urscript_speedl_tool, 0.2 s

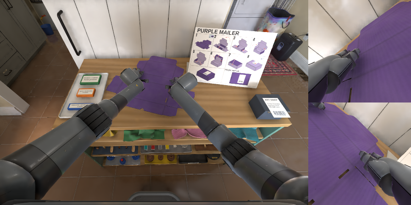R 141 637 561, 0 100 1, 6 -1 100, 29, tips 58 103 74, 33 143 95, 6 154 100, -22 144 97. L -113 651 656, -1 99 14, 3 14 -99, 29, tips 58 -103 74, 33 -143 95, 6 -154 100, -22 -144 97. Base. Head 0 53. Camera 1465, 0 79 61, 100 0 0

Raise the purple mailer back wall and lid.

speedl(in_tool([0.000, 0.000, 0.000, 0.00, 0.00, 0.00]), a=5) # right
rq_move(180) # right
set_thumb([0.000, 0.000, 0.000]) # right
set_index([0.002, -0.004, 0.001]) # right
set_middle([0.000, -0.005, 0.005]) # right
set_ring([0.000, 0.000, 0.000]) # right
speedl(in_tool([0.000, 0.000, 0.000, 0.00, 0.00, 0.00]), a=5) # left
rq_move(183) # left
set_thumb([0.000, 0.000, 0.000]) # left
set_index([0.000, 0.002, 0.006]) # left
set_middle([0.000, 0.005, 0.010]) # left
set_ring([0.000, 0.000, 0.000]) # left
set_base([0.000, 0.000, 0.00])
set_head([0.00, 0.00])
